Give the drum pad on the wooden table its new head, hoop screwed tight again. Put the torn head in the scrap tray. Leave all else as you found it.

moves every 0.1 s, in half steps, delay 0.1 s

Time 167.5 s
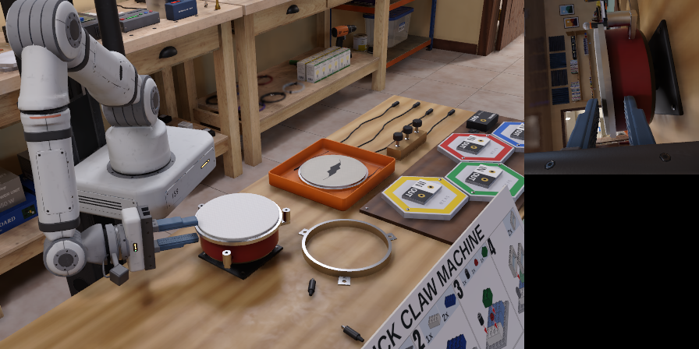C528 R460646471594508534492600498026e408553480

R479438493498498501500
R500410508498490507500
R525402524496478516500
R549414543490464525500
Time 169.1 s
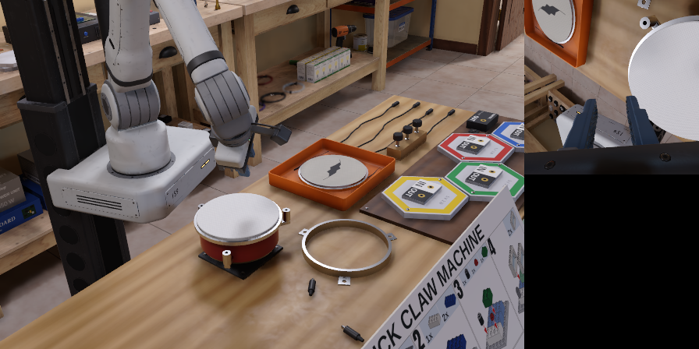C528 R490625491504585553480553417030e444524524

R586554504454454498500
R596558509455454494500
R601562514456454489500
R601568520461458486500
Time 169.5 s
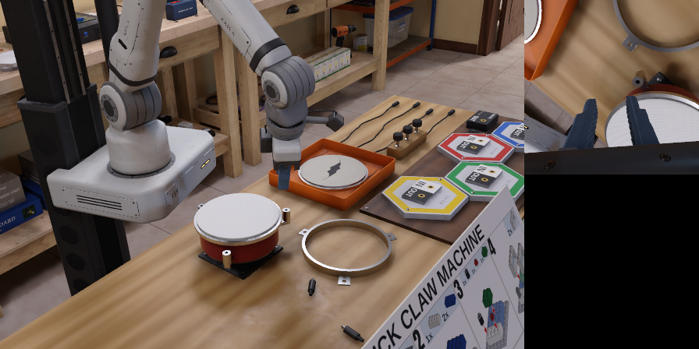C528 R508636493493597522511523403030e456526530

R592574525469464484500
R563574520478476487500
R535566513488488493500
R512542505
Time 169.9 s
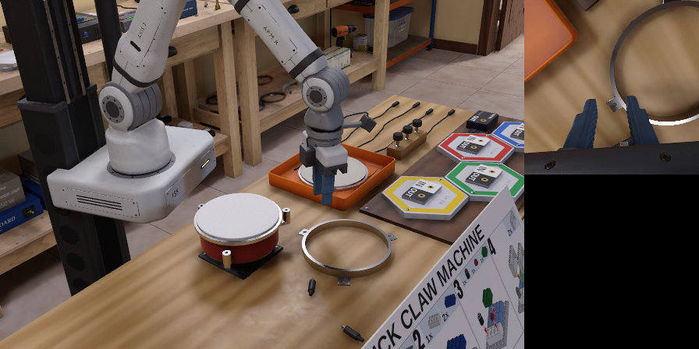C528 R524651497499600501534501406030e467531531

R502516499499500498500
hold
hold
R500500500
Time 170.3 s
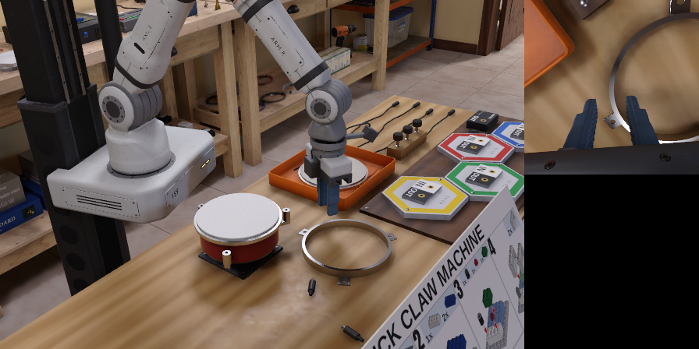C528 R525654497500600500535500406030e468531531

hold
R500512500
R500534500
R498548501
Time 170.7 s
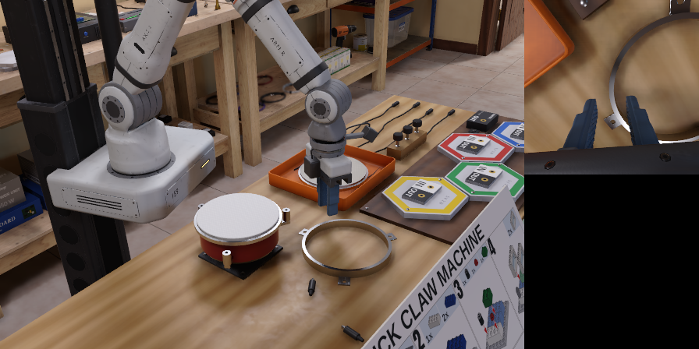C528 R525656497500600500534500406030e469533530

R498546501
R498532501
hold
hold
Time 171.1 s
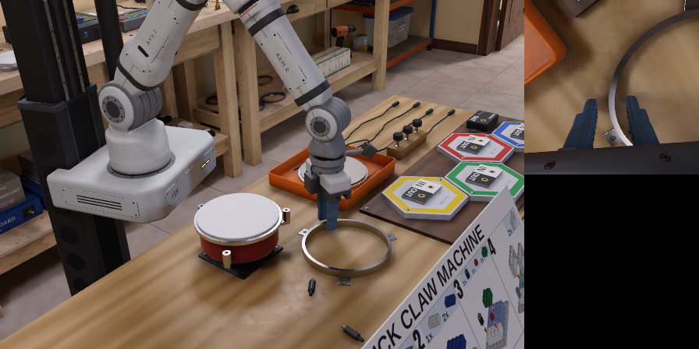C528 R525664497500600500534500406030e473536528

hold
R500500500500500500470
hold
hold
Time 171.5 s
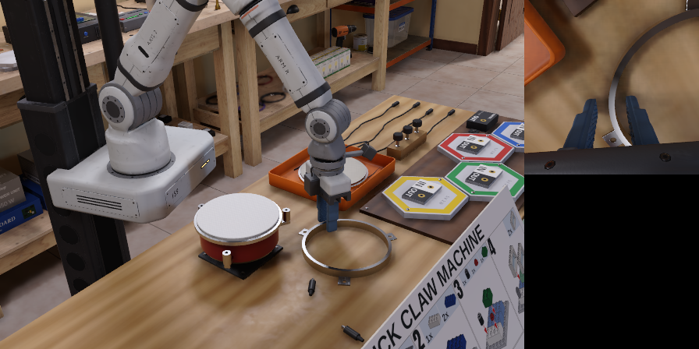C528 R525664497500600500534500406027e473536528

hold
hold
hold
hold
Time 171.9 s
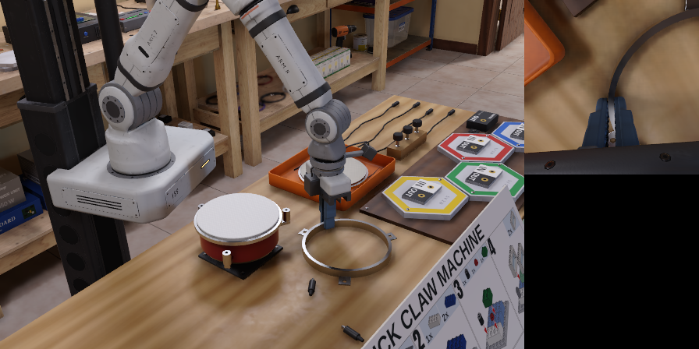C528 R525664497500600500534500406006e473536528

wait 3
R500464500
R498428501
R487400499499500498500
R475394499
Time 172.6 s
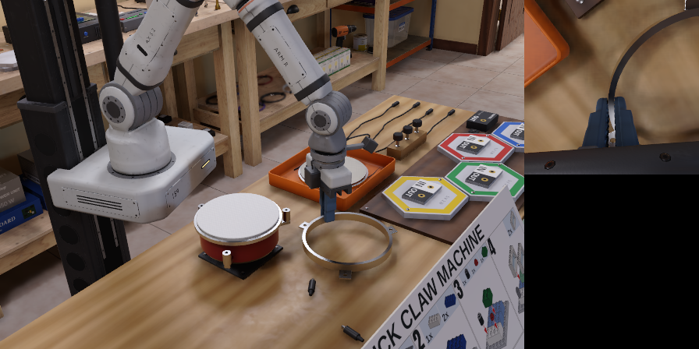C528 R525655497500600500534500406006e466530531

R458400499
R440414500
R415446500501500502500
R397474501502500501500
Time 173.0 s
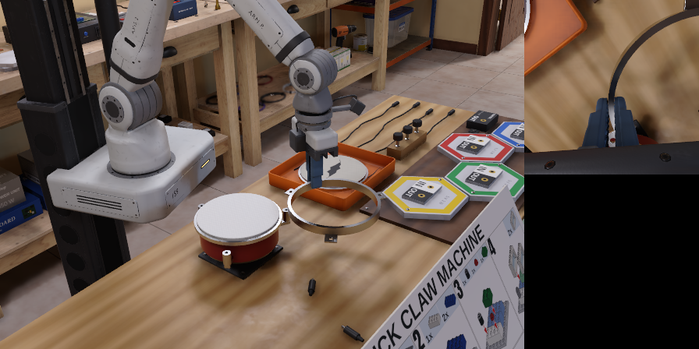C528 R515636497501600501534500406006e450521538

R388492501502500501500
R387494502503502503500
R387494502503502503500
R392494500503500503500
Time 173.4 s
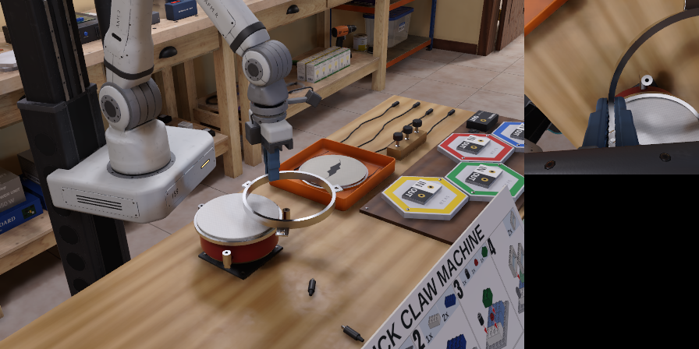C528 R492634498499600503534503406006e436517543

R407498500
R428502501501500502500
R459502501
hold
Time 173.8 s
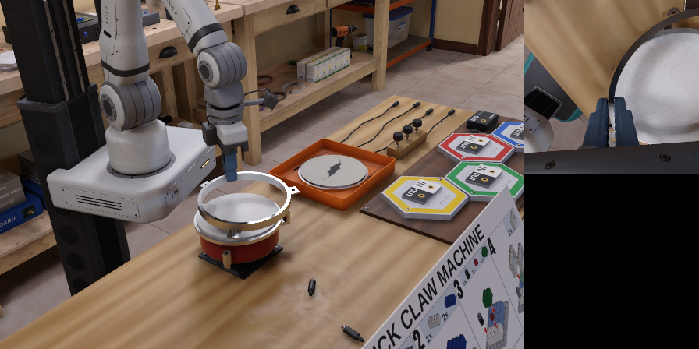C528 R474634498498600505534505406006e429515548

hold
hold
R499510498
R499520498
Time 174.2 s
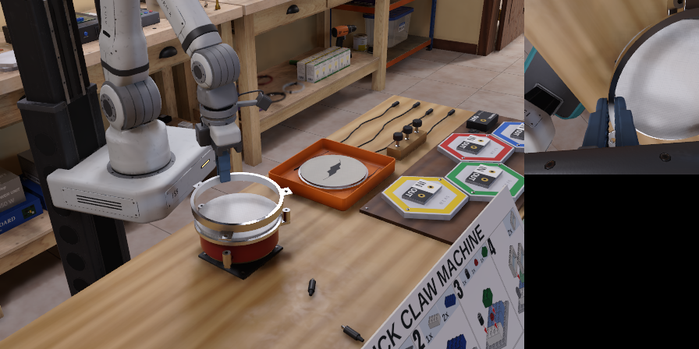C528 R474634498498600505534505406006e429515547

R500526500
R500524500
R499516502496500499500
R499510504495500497500
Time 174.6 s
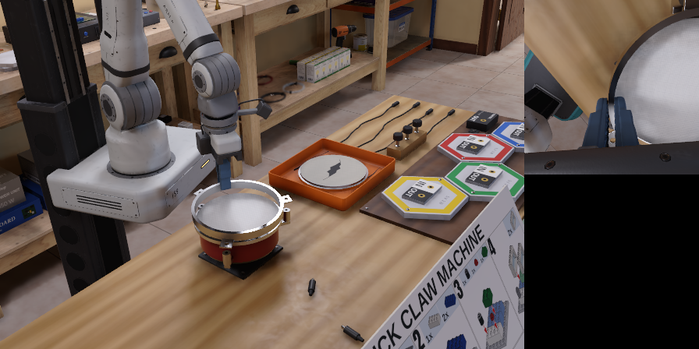C528 R474640498498600505534505406006e432516545

R499508504493500498500
R499510502493500498500
R499510498
R499508498496500499500
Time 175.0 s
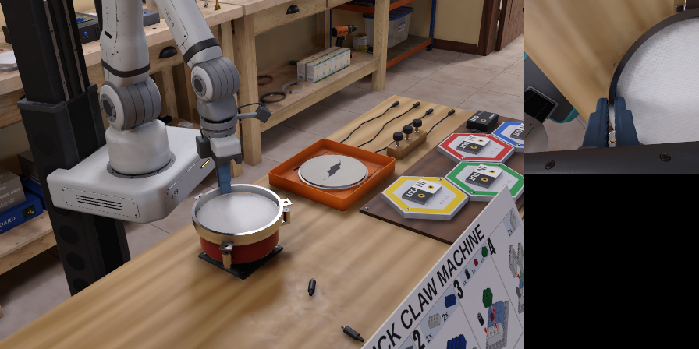C528 R474642498499600501534501406006e431516545

hold
R500502500
hold
hold
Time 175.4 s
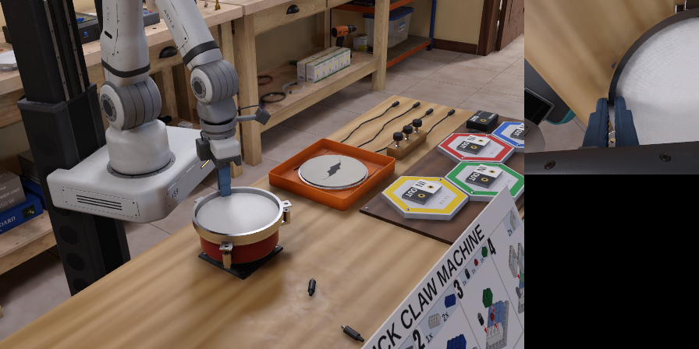C528 R474643498500600499534500406006e432516545

R500500500502500499520
hold
hold
hold
hold
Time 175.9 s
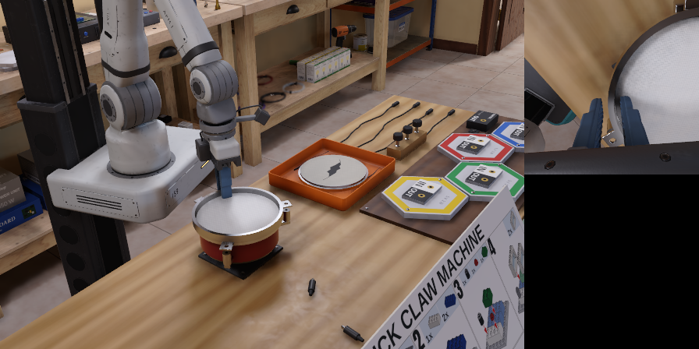C528 R474643498500600500534500406026e432516545

hold
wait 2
R508468506500498500512
R521438517498496501500
R543436538498494501500
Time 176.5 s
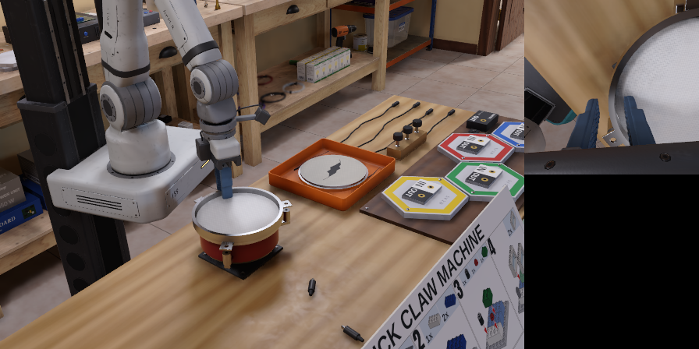C528 R475639499500600500535500406030e429515549

R567458555500494500500
R584482564502494499500
R589494569502494499500
R588500572502492499500
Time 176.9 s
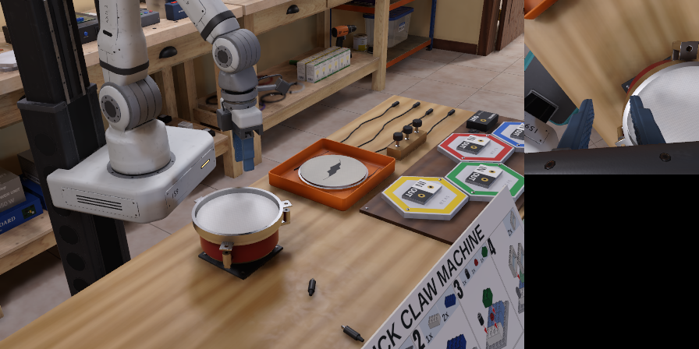C528 R489631510500600500538500408038e430515552

R590500571500492500500
R590500571500494500500
R590502571502494499500
R589502569502494499500
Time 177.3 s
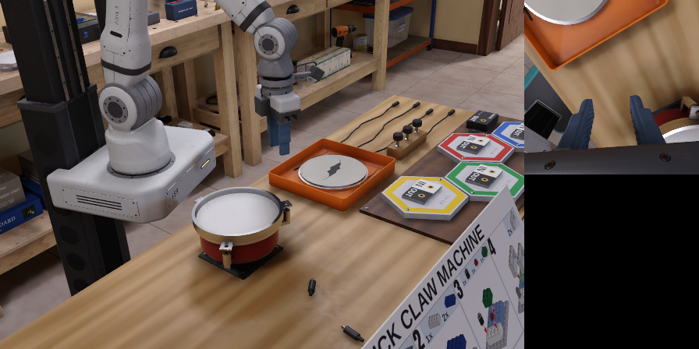C528 R507631525499600499543500410038e440516552

R590502571501494498500
R590502571501494498500
R590502571502492499500
R590502571500492500500
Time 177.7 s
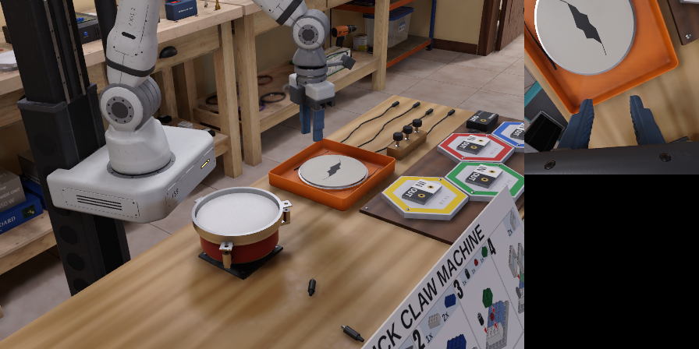C528 R525631539500600500547500412038e452520554

R590502571500494500500
R588502572501494498500
R589500569501494498500
R589500569502492499500
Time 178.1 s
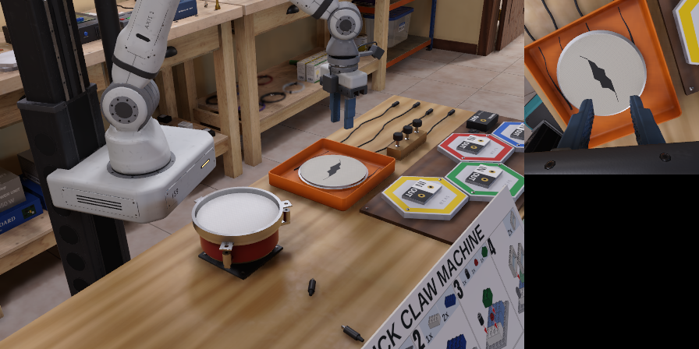C528 R543631554500600500551500414038e466526558

R587500570500494500500
R587502570500494500500
R588500572499494498500
R590500571501492498500
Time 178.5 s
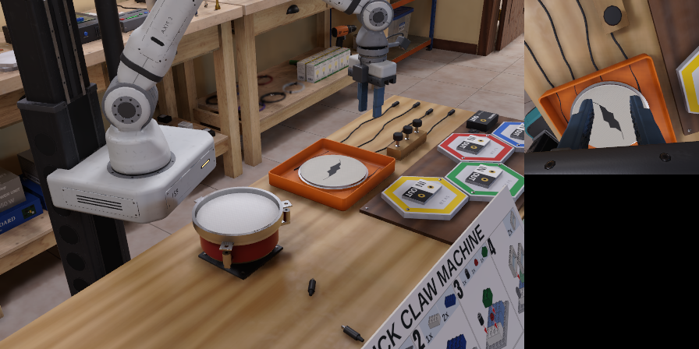C528 R562631568499600499555500417038e480535564

R589500569501492498500
R589502569502494499500
R587508570500494500500
R579530563499494498500
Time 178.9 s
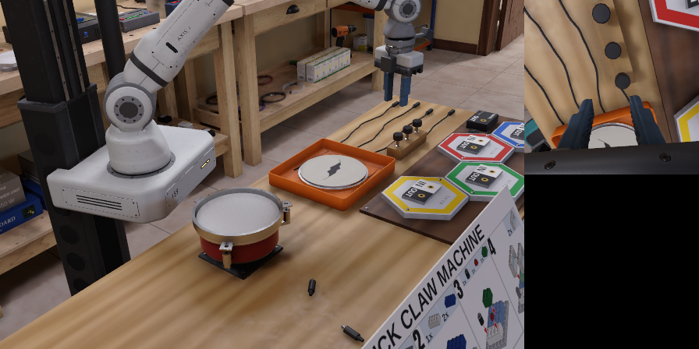C528 R580631582499600500559500419038e494549571

R567554555501492498500
R550566538501494498500
R534564526500494500500
R518540514
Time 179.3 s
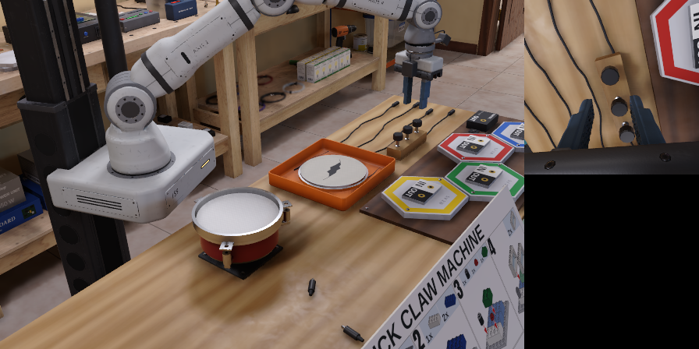C528 R593642592500600500563500422038e504565576

R505516505
hold
hold
R500518500
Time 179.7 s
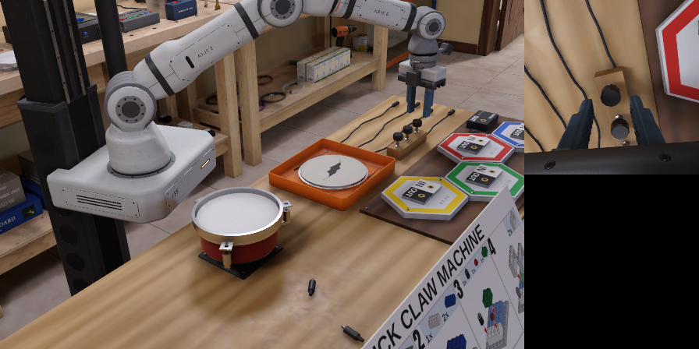C528 R594646593500600500564500423038e505567577

R500534500501500498500
R500540500
R500530500
R498518501
